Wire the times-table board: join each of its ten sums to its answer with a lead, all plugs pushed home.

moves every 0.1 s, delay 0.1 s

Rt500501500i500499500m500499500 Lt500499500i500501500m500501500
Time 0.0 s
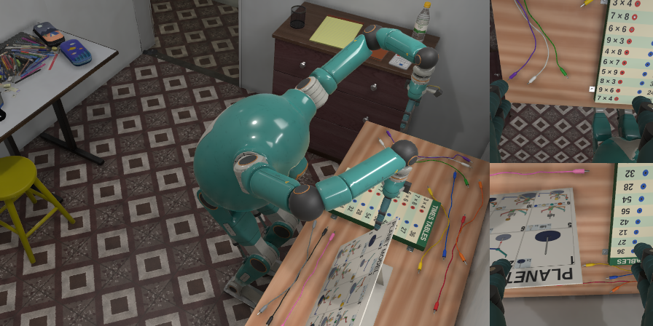C547 R610787478500600500549500587126t500425646i512574647m488574647e544742447 L653784585501600500452501412126t500575645i512426647m488426647e627747652

R494497496t500509500i500491500m500491500 L500507504502497501500t500491500i500509500m500509500
R484492489t500512500i500488500m500488500 L501517510504492501500t500488500i500512500m500512500e503509503
R469490479500497497500t500511500i500489500m500489500 L502528516509483502500t500489500i500511500m500511500
R454492469499492492500t500508499i500490499m500490499 L502538521515472503500t500492500i500511500m500511500
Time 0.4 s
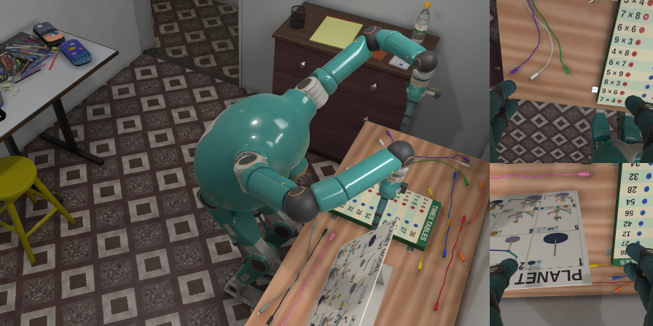C547 R605784475500600500548500588112t500435646i512564647m488564647e541742446 L654789588499600505460504408113t500565646i512436647m488436647e627749653

R444495463498487487500t500507500i500489500m500489500 L502537526520465501500t500493500i500511500m500511500
R442498462497484484500t500506500i500489500m500489500 L503526533522463499500t500494500i500511500m500511500e504502495
R443498463495482483500t500506500i500488500m500488500 L504522534523464496500t500494500i500511500m500511500e503500495
R444497464494482483500t500507500i500489500m500489500 L504525531525464494500t500493500i500511500m500511500e507502491
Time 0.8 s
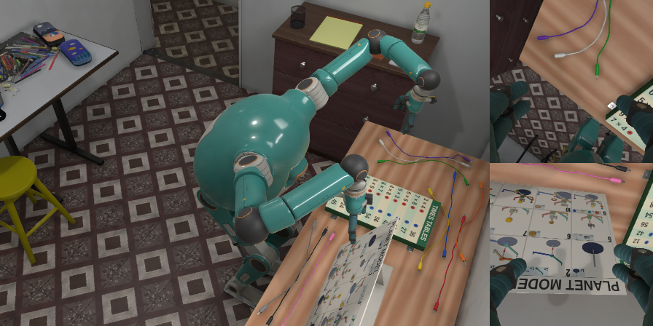C547 R581783459522598499528495596091t500443646i512551647m488551647e509750435 L655803602489594531511533406092t500557646i512449647m488449647e630751652

R444496463493483483500t500508500i500489500m500489500 L503532524526465491500t500493500i500511500m500511500e512504484
R444494462493485484500t500508500i500488500m500488500 L502538516527467489500t500492500i500511500m500511500e515505477
R453494469494489489500t500508500i500488500m500488500 L502542509528470486500t500492500i500512500m500512500e519508468
R468496479495493494500t500509500i500488500m500488500 L501545505528471484500t500491500i500512500m500512500e521512462
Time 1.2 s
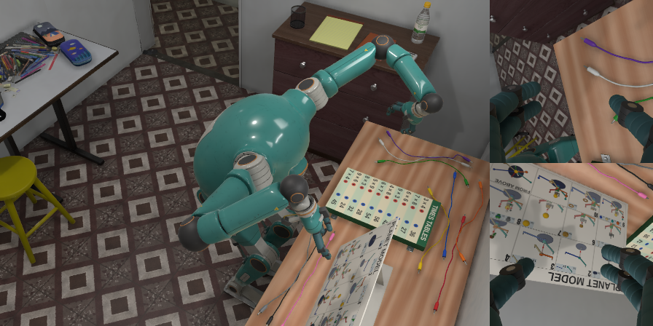C547 R557780444546589497504501600069t500452646i512538647m488538647e471767441 L656817612478578558559558444070t500548646i512461647m488461647e634753645

R485498489t500509500i500488500m500488500 L501550504528474482500t500491500i500512500m500512500e522518458
R495499496499499499500t500510500i500487500m500487500 L501554505528477481500t500491500i500513500m500513500e521526456
R499500499500500500500t500512500i500494500m500494500 L500548505520483485500t500489500i500511500m500511500e516528466
Rt500512500i500494500m500494500 L498533505510492492500t500488500i500506500m500506500e508519483
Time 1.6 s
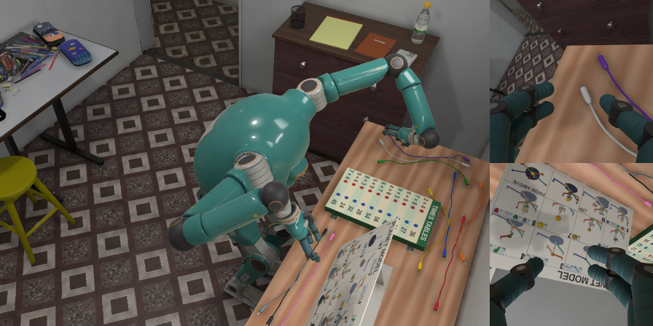C547 R551780440550586496499505600043t500463646i512523647m488523647e463774445 L656839615471556577586551495045t500538646i512476647m488476647e644761627

Rt500513500 L499518504503497497500t500487499i500504499m500504499
Rt500502499i500497499m500497499
Rt500507498i500492498m500492498 Lt500494498i500506498m500506498
Rt500505500i500499500m500499500 Lt500496500i500501500m500501500
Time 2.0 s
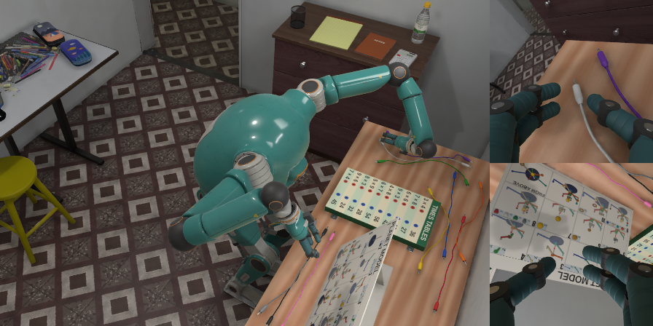C547 R551779440550587497499504600028t500474646i512519646m488519646e463774445 L656846616470554579588547502027t500524645i512481646m488481646e646767622

Rt500508498i500496499m500496499 Lt500495499i500503499m500503499
Rt500514496i500492497m500492497 L499500500t500489497i500507498m500507498
Rt500501501i500502501m500502501 L499504506t500496501i500502501m500502501
Rt500497502 L499507512t500498501
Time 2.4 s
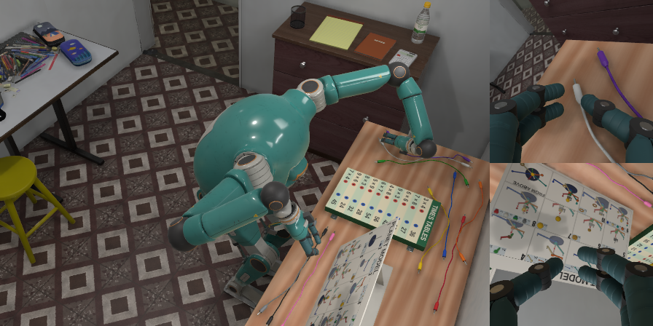C547 R551780440550587497499504600010t500485643i512513645m488513645e463774445 L655846616470554579588547501013t500517643i512486645m488486645e646767622

L498509513t500500501i500500501m500500501
L498510511t500500501i500499501m500499501
L499509509500500499500i500499500m500499500
Ri500501500m500501500 L499508506
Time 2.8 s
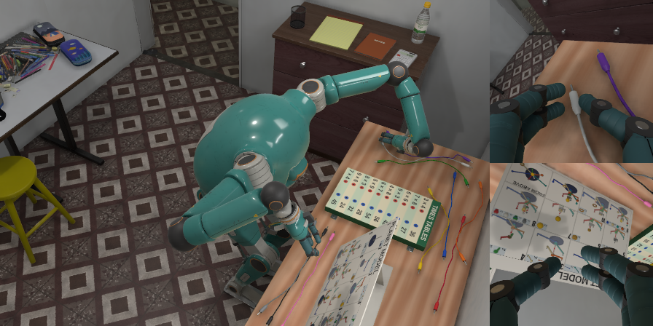C547 R551780440550587497499504600021t500480645i512518647m488518647e463774445 L655850621470554579588547501014t500516645i512485647m488485647e646768625

L500506503
hold
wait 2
L500501500
L500502500
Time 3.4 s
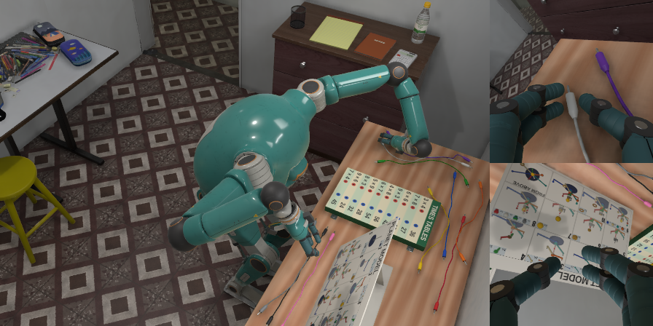C547 R551780440550587497499504600022t500480645i512519647m488519647e463774445 L655852623470554579589546501015t500517646i512485647m488485647e646770626

L500504500
L500504500
L500504500
L500505500
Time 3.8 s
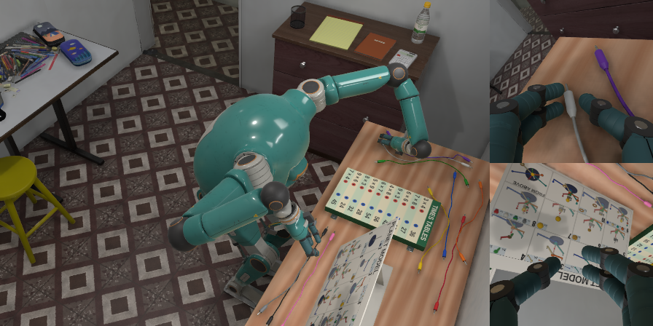C547 R551780440550587497499504600022t500480645i512519647m488519647e463774445 L655853623470554579589546501015t500517646i512485647m488485647e646770625

L500505500
L499499500t500501500
hold
hold
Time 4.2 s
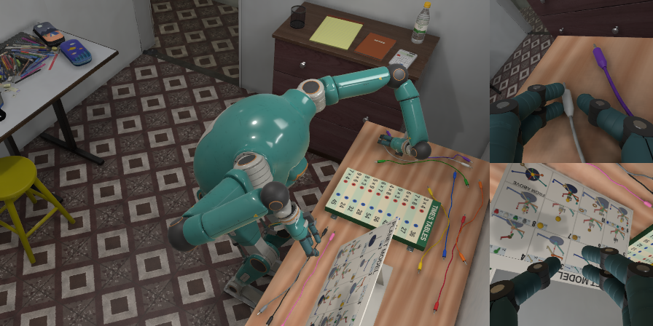C547 R551780440550587497499504600022t500480645i512519647m488519647e463774445 L655854623471554579589546501014t500515645i512485647m488485647e646771625

hold
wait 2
L500503500t500495500i500505500m500505500
L500506500
L500507500t500496500i500505500m500505500
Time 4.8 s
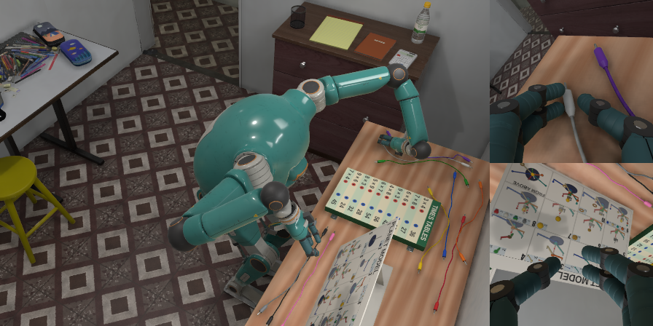C547 R551779440550587497499504600022t500480645i512519647m488519647e463774445 L655854623470554579589546501010t500513645i512486647m488486647e646771625

L500507500t500497501i500505500m500500499
Lt500498501i500505500m500501499
L500506501t500498501i500505500
Lt500503501i500501499m500503499
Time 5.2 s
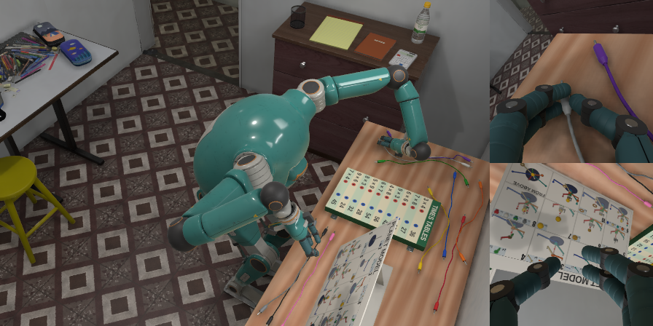C547 R551780439550587497499504600022t500480645i512519647m488519647e463774445 L655856622470554579589546502001t500505644i512492647m488484647e647772624

Lt500500499i500503498m500507498
Lt500494497i500507496m500513496
Lt500489494i500511495m500516494
Lt500490495m500516494
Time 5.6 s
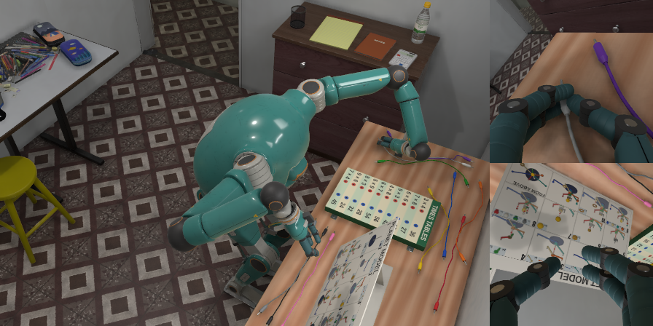C547 R551780440550587497499504600022t500480645i512519647m488519647e463774445 L655856623470554579588547502000t500503642i512495645m488484647e647772624

L500503500m500517494
hold
L500501500t500487493i500512494m500520492
L500498500t500485491i500513493m500521491
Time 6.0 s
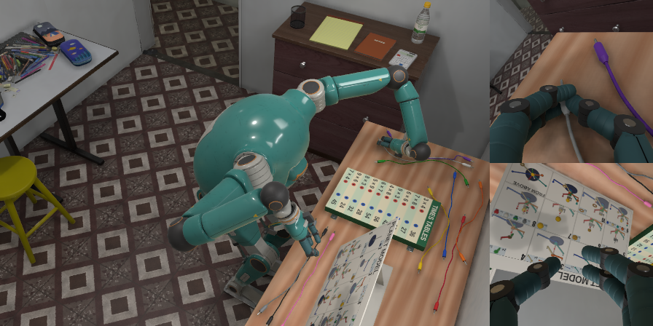C547 R551780440550587497499504600022t500480645i512519647m488519647e463774445 L655856623470554579588547502000t500503642i512497645m488484647e647772624

L500494500
L500491499i500511494m500519492
L500491499t500490495i500507497m500514495
L500493500t500496498i500502499m500510497
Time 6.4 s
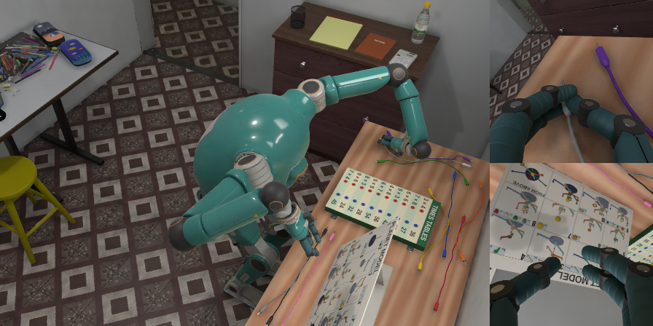C547 R551779440550587497499504600022t500480645i512519647m488519647e463774445 L655853622470554579589546501000t500503642i512498644m488485647e646771625

L500496500
Lt500495498i500503498
hold
L500500500
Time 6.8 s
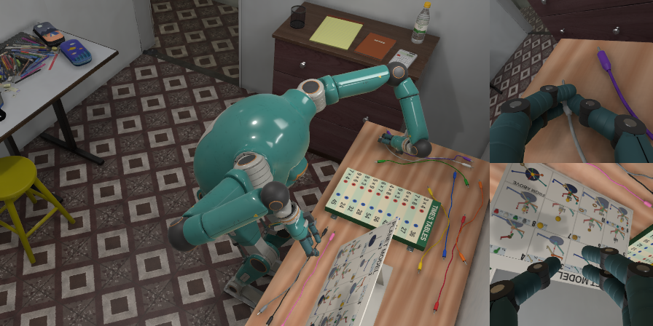C547 R551779440550587497499504600022t500480645i512519647m488519647e463774445 L655852622470554579589546501000t500504643i512497645m488485647e646770626

hold
L500495500
L499483499499500501500
L496470495493501503500
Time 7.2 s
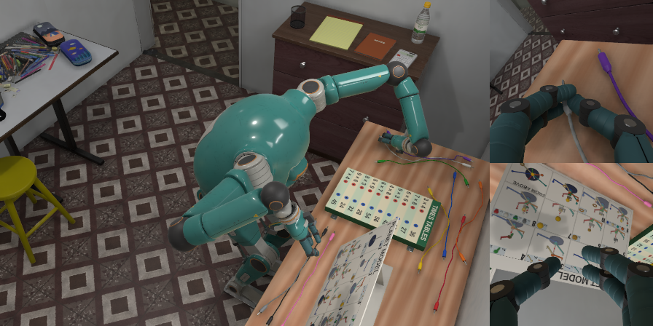C547 R551780440550587497499504600022t500480645i512519647m488519647e463774445 L655850622470554579588547501000t500504643i512497645m488485647e646769626

L491459489483503508500
L484458482474506511500t500492496i500505498m500512496
L478469474469508512500t500489495i500507497m500514495e481482534
L474481468467510512500t500487493i500509496m500516494e483488528
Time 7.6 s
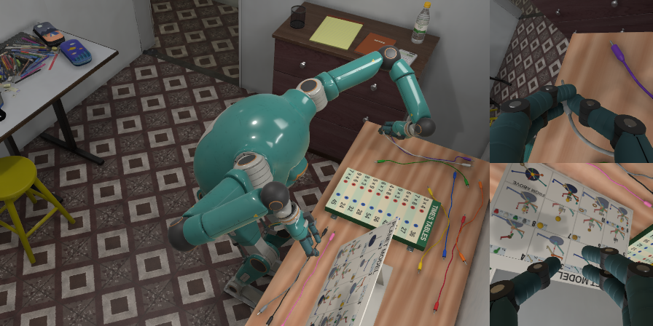C547 R551779440550587497499504600022t500480645i512519647m488519647e463774445 L649834616467571562581555480000t500504643i512497645m488486647e640760639

L473489466466511511500t500485491i500511494m500517492
L473494467466512510500t500483490i500512493m500519491
L472497467465513508500t500483490m500520491
L472498467464513506500t500483490i500512494
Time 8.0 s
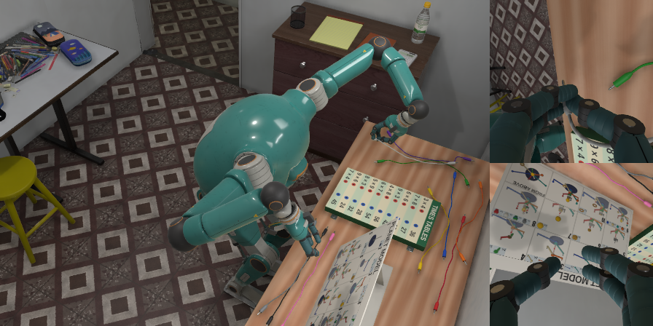C547 R551780440550587497499504600022t500480645i512519647m488519647e463774445 L637830600462589526565546439000t500503643i512498644m488486647e633758651

L472499466465513504500
L471501465465513502500
L470502463466512500500m500520491
L468503460470510499500
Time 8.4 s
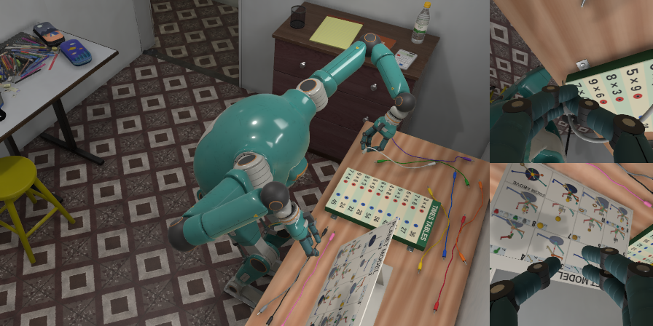C547 R551780440550587497499504600022t500480645i512519647m488519647e463774445 L624830584459590486548508412000t500503643i512499644m488486647e627761662

L466506456478507499500
L469511461486504499500e514497481
L481516476
L492516490
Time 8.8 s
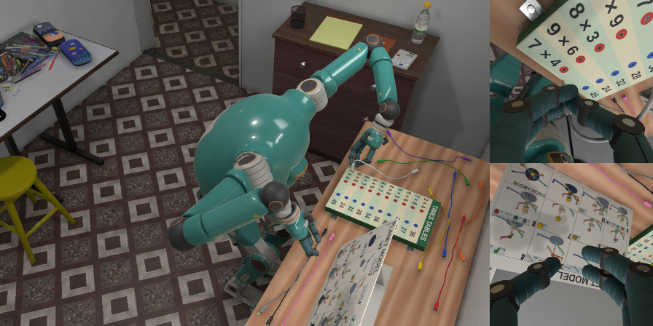C547 R551779440550587497499504600022t500480645i512519647m488519647e463774445 L610833567458584465538482409000t500503643i512499644m488486647e628761660

L497510497
Lt500489495i500507497m500515494
L500501500t500495498i500502499m500510496
hold
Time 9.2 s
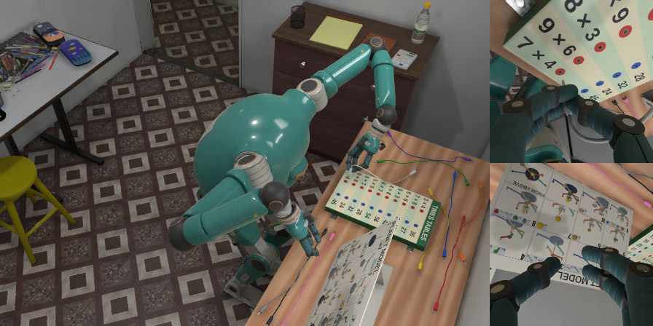C547 R551780440550587497499504600022t500480645i512519647m488519647e463774445 L609836565458584465539482410000t500503643i512498645m488486647e631762657

Lt500493497i500503498
Li500504498m500511496
hold
L500502500499500500500
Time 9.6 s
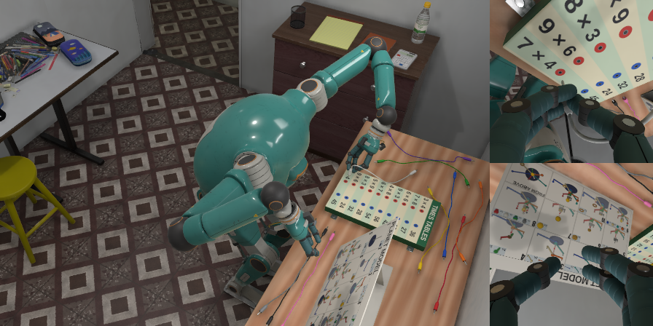C547 R551780440550587497499504600022t500480645i512519647m488519647e463774445 L609836565458584465539482410000t500504644i512498645m488486647e631762657

L498506501496500499500
L497509502495500499500
L497510501
L498509500499500500500
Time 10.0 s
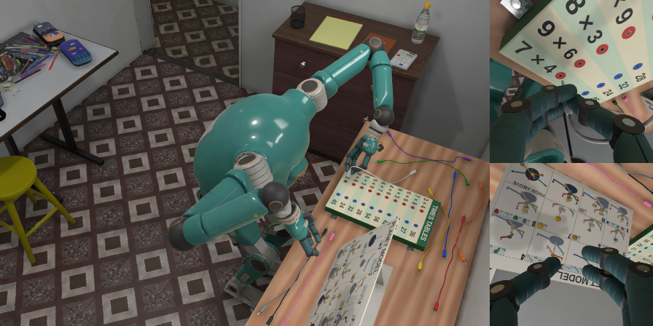C547 R551779440550587497499504600022t500480645i512519647m488519647e463774445 L608839566459582461538477411000t500504644i512498645m488486647e630763658

L497507499
L498506499
L499505499
L500504500
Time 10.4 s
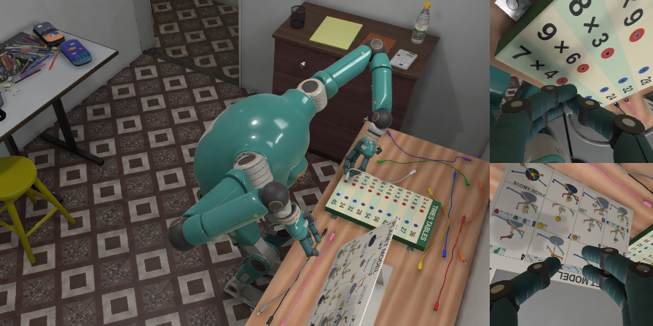C547 R551780440550587497499504600022t500480645i512519647m488519647e463774445 L607842565458582460538476411000t500504644i512498645m488486647e631764657

hold
L501501500
hold
hold
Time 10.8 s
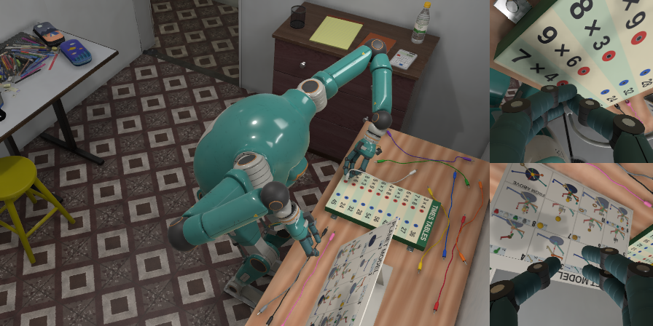C547 R551780440550587497499504600022t500480645i512519647m488519647e463774445 L607843565458582460538476411000t500504644i512498645m488486647e631764657

L499501500
L499502500
L500503500
L500503500
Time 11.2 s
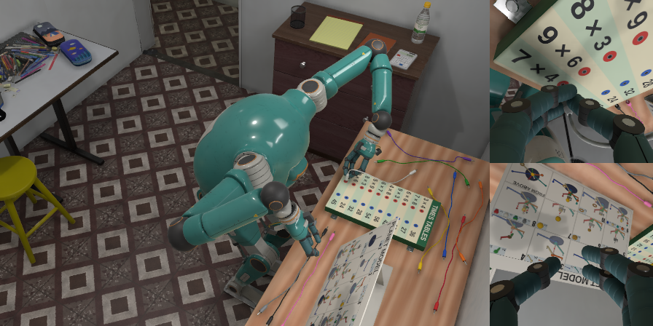C547 R551780440550587497499504600022t500480645i512519647m488519647e463774445 L607843565458582460539476411000t500504644i512498645m488486647e631764657

Lt500492496i500505498m500512496
Lt500489495i500507497m500514495
Lt500487493i500509496m500515494
Lt500485492i500510495m500517493
